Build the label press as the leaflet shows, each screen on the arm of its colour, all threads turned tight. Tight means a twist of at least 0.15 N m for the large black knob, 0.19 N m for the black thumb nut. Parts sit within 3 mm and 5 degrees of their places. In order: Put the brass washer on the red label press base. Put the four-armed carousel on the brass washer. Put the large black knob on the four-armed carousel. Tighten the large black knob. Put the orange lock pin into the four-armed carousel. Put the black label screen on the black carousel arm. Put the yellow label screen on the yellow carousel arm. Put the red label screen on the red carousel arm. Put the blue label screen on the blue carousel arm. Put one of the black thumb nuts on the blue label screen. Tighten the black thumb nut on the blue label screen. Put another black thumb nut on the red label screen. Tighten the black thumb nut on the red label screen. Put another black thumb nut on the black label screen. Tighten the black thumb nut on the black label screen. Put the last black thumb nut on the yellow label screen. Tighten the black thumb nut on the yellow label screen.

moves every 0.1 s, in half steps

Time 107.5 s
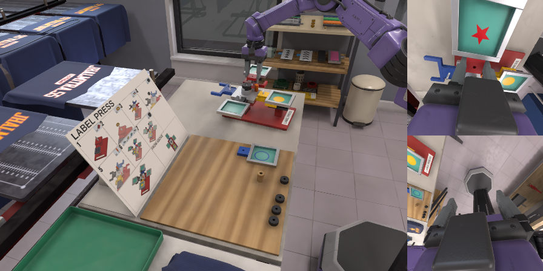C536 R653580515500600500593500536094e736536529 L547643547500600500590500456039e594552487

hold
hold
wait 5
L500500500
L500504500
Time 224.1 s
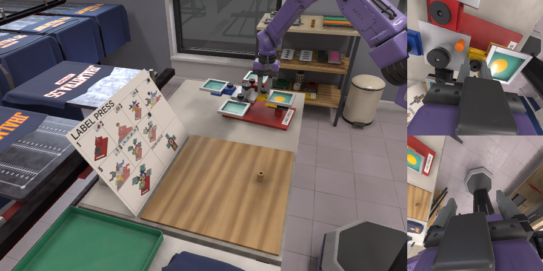C536 R654580515500600500593500536094e736536529 L555648522500600500590500457024e581536466

L502504501500652500500
L502504501500646500500
L502504501500628500500
L502504501500598497500
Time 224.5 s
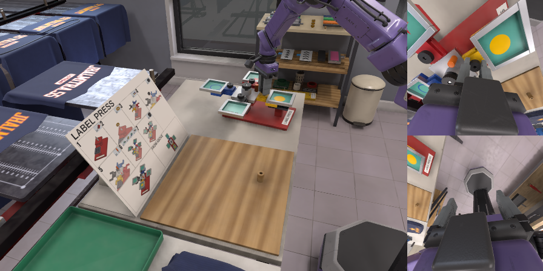C536 R654580515500600500593500536094e736536529 L555648522499600500528500404024e573539460

L500504500501538498500
L500504500501476498510
L500504500500416500500
L500504500500380500500
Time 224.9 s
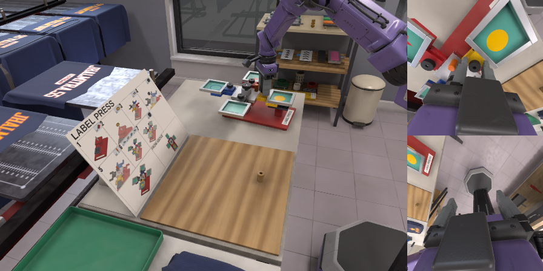C536 R654580515500600500593500536094e736536529 L555649522500600500527500404034e573540460

L500500503500360500500
L502498501500354500500
L500496500500352500500
L498498499500352500500
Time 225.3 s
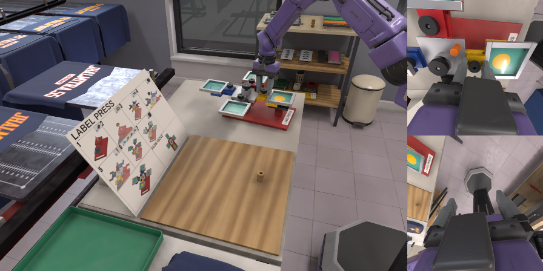C536 R654580515500600500593500536094e736536529 L555649522500600500590500457034e581536467

L500498500500352500500
L500498500500354500500
L500498500500354500500
L500498500500354500500
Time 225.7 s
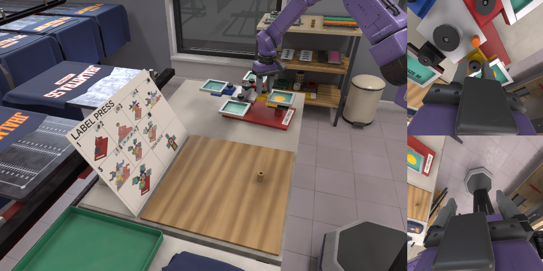C536 R653580515500600500593500536094e736536529 L555648522500600500591500542034e590534473

L500498500500352500500
L500498500500352500500
L500498500500352500500
L502500501500354500500
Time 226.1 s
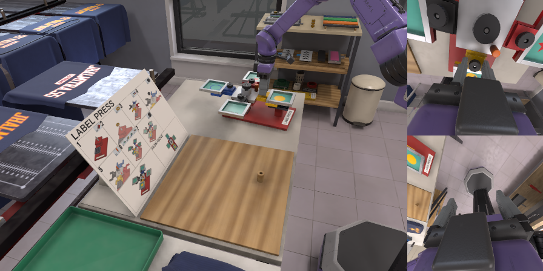C536 R653580515500600500593500536094e736536529 L555648522500600500526500597034e599535479

L502498501500354500500
L500500500500354500500
L500500500500352500500
L500500500500352500500
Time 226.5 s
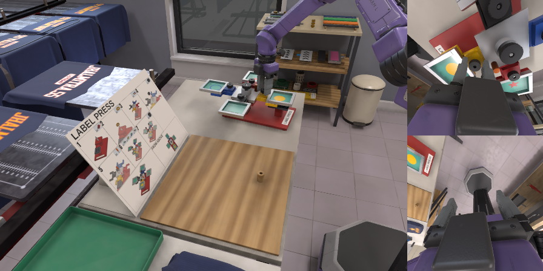C536 R654580515500600500593500536094e736536529 L555648522500600500452500588034e606538484

L500500500500352500500
L500500500500356500500
L500500500500374500500e531518519
L500500500500400500500
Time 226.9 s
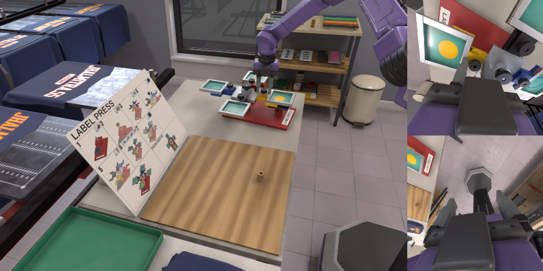C536 R653580515500600500593500536094e736536529 L555648522500600500401500511034e611541487

L500500500500438500500
hold
hold
hold
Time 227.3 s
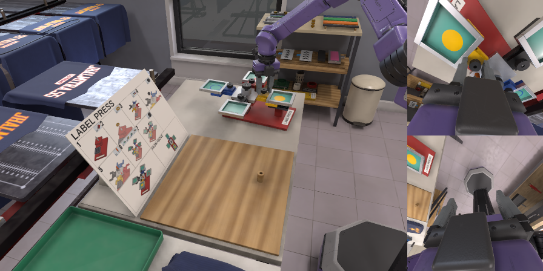C536 R654580515500600500593500536094e736536529 L555648522500600500401500483034e613542489

hold
L500498500500528500465
L500498500500558500500
L500500500500598500500
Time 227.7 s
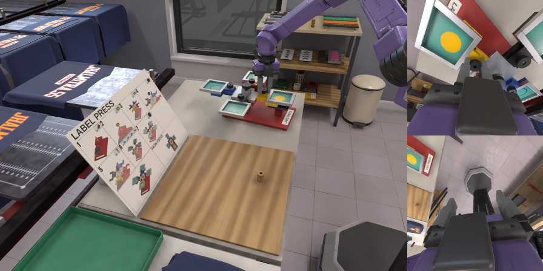C536 R653580515500600500593500536094e736536529 L555648522500600500400500496025e612541488

L500500500500624500500
L500500500500640500500
L500500500500646500500e470482480
L500500500500648500500
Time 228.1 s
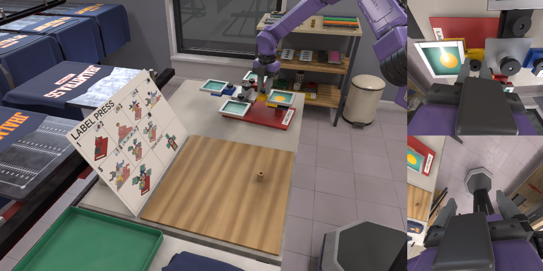C536 R654580515500600500593500536094e736536529 L555648522500600500426500567024e607539485

L500500500500648500500
L500500500501648498500
L499500502501648498500
L499500502501648498500
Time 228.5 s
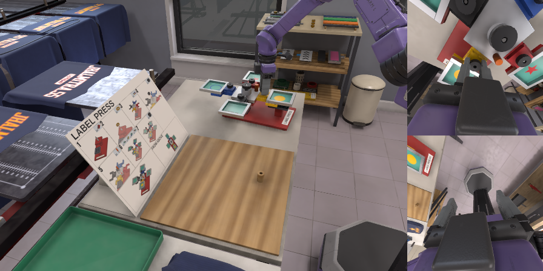C536 R654580515500600500593500536094e736536529 L555648522500600500505500600024e601536480

L499500502500648500500
L499500502500648500500
L499500502500648500500
L499500502501646498500
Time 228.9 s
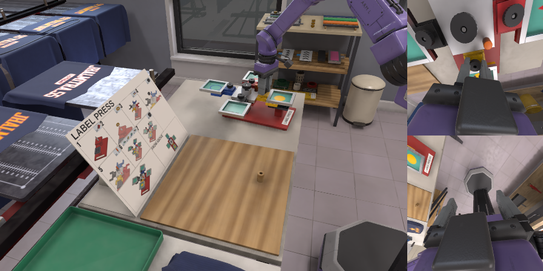C536 R654580515500600500593500536094e736536529 L555648522500600500580500560024e592534475

L499500502501646498500
L499500502500648500500
L500500500500648500500
L500500500500648500500
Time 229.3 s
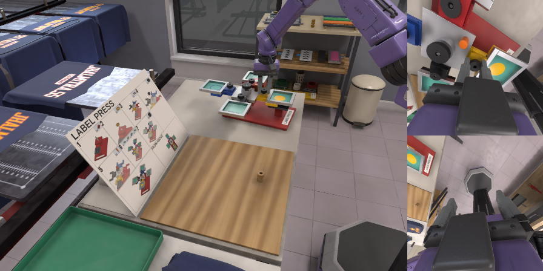C536 R654580515500600500593500536094e736536529 L555648522500600500597500477024e584535468

L500500500500648500500
L500500500498648499500
L500498500498644499500
L500500500500624497500
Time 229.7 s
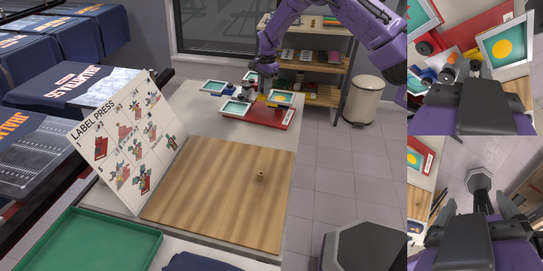C536 R653580515500600500593500536094e736536529 L555648522499600500544500410024e575538462

L501500498501594498500
L501500498501534498500
L503500500500474500510
L502498501500414500500
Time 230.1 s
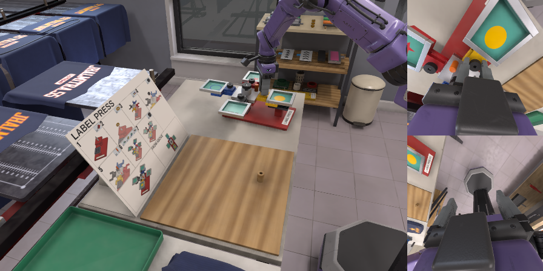C536 R653580515500600500593500536094e736536529 L555648522500600500513500401035e571540459

L502498501500378500500
L500498500500358500500
L500500500500354500500
L500500500500352500500
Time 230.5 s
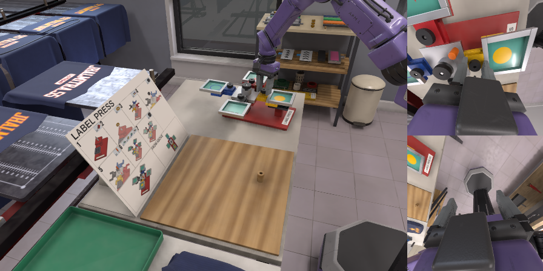C536 R654580515500600500593500536094e736536529 L555648522500600500578500438034e579536465

L500500500500352500500
L500500500500352500500
L500500500500354500500
L500500500500354500500
